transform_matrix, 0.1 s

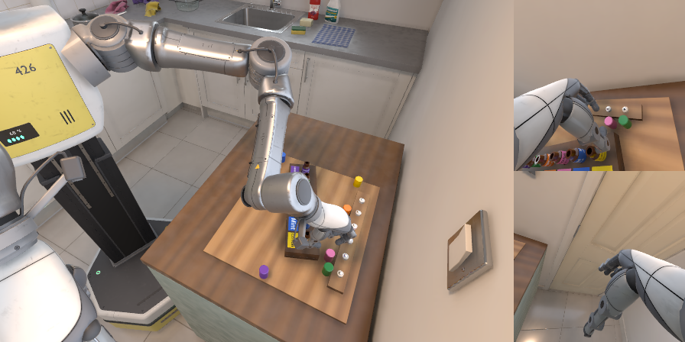R 661 -26 327, 0 0 -100, 100 0 0, 104, tips 9 -10 133, 25 112 135, 7 113 135, -11 113 131. L 714 404 97, 4 1 -100, -51 -86 -3, 21, tips 15 -25 123, 17 -76 124, 6 -47 81, -11 -44 71. Base. Camera 843 67 699, -52 44 -73, 64 77 0
right matrix: 0.000 1.000 -0.002 0.661 1.000 0.000 -0.002 -0.026 -0.002 -0.002 -1.000 0.327; gripper: 0.104; thumb: 0.009 -0.010 0.133; index: 0.025 0.112 0.135; middle: 0.007 0.113 0.135; ring: -0.011 0.113 0.131
left matrix: 0.860 -0.509 0.037 0.714 -0.510 -0.860 0.009 0.404 0.028 -0.027 -0.999 0.097; gripper: 0.021; thumb: 0.015 -0.025 0.123; index: 0.017 -0.076 0.124; middle: 0.006 -0.047 0.081; ring: -0.011 -0.044 0.071
base: 0.000 0.000 0.000

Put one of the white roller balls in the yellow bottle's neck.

right matrix: 0.000 1.000 -0.003 0.661 1.000 0.000 -0.002 -0.026 -0.002 -0.003 -1.000 0.327
left matrix: 0.902 -0.431 0.035 0.731 -0.432 -0.902 0.018 0.405 0.024 -0.032 -0.999 0.088; gripper: 0.024; thumb: 0.015 -0.020 0.122; index: 0.017 -0.075 0.124; middle: 0.006 -0.047 0.080; ring: -0.011 -0.043 0.071
